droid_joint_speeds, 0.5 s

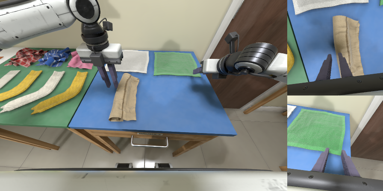R joints 80 67 -79 121 -131 70 62, 562 -296 852, 70 -3 -71, -4 -100 0, 41. L joints 99 35 -86 100 99 -98 62, 451 138 871, 0 0 -100, -6 -100 0, 23. Torso joints 215. Base. Head 0 52. Camera 145 0 1177, 62 0 -78, 0 -100 0

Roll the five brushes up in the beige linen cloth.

[0.00, 0.00, 0.00, 0.00, 0.00, 0.00, 0.00, 0.68, 0.00, 0.00, 0.00, 0.00, 0.00, 0.00, 0.00, 0.87, 0.000, 0.000, 0.000, 0.000, 0.00, 0.00]
